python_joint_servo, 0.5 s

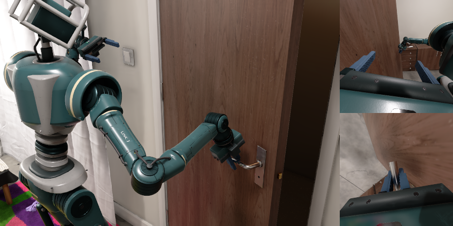R joints -31 59 39 110 -122 77 -73, 367 -549 990, 41 -14 -90, 86 -26 44, 16. L joints 37 22 2 132 -78 81 -32, 340 79 1305, 8 -99 -10, -94 -4 -34, 110. Torso joints 485. Camera -547 -1076 1666, 67 61 -41, 66 -75 -3
right.servo_j([-0.549, 1.030, 0.678, 1.928, -2.123, 1.345, -1.275])
right.gripper.move(0.016)
left.servo_j([0.653, 0.391, 0.032, 2.298, -1.357, 1.421, -0.550])
left.gripper.move(0.110)
torso.move(0.485)

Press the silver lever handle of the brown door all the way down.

right.servo_j([-0.602, 1.142, 0.496, 1.923, -2.367, 1.303, -1.281])
right.gripper.move(0.001)
left.servo_j([0.655, 0.391, 0.030, 2.298, -1.358, 1.420, -0.549])
